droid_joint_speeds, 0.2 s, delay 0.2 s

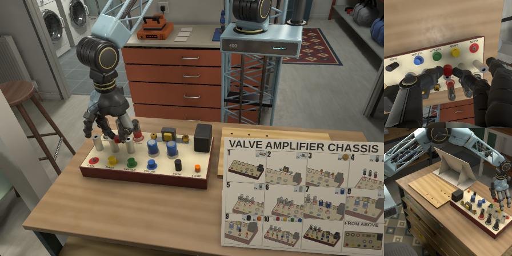R joints 21 50 0 77 -4 52 77, 813 -316 171, 0 -5 -100, -9 -99 5, 17, tips 0 -22 175, 30 95 176, 0 19 177, -30 95 177. Torso joints 561. Base. Camera 1363 160 708, -74 -29 -61, -33 94 -5

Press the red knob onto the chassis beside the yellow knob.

[0.14, 0.37, -0.05, -0.52, 0.06, 0.12, -0.05, 0.98, 0.000, 0.000, 0.000, 0.000, 0.000, 0.000, 0.000, 0.000, 0.000, 0.000, 0.000, 0.000, 0.000, 0.000, 0.000, 0.00]
